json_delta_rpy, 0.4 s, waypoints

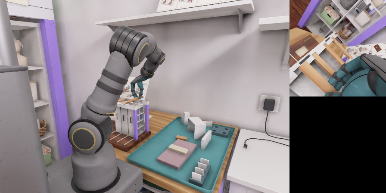R 430 105 218, 0 -2 -100, 5 100 -2, 11, tips 13 25 105, 20 48 105, 5 49 105. Base. Camera -244 -393 438, 80 54 -26, 56 -83 -2

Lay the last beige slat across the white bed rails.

{"arm": {"position": {"x": 0.7, "y": 0.2, "z": -9.6}, "rotation": {"roll": 0.1, "pitch": 0.2, "yaw": 0.2}, "grip": 0.00, "thumb": {"thumb_x": 0.9, "thumb_y": 5.2, "thumb_z": -1.4}, "index": {"index_x": -0.6, "index_y": -2.9, "index_z": -0.9}, "middle": {"middle_x": -0.1, "middle_y": -1.9, "middle_z": -0.7}}}
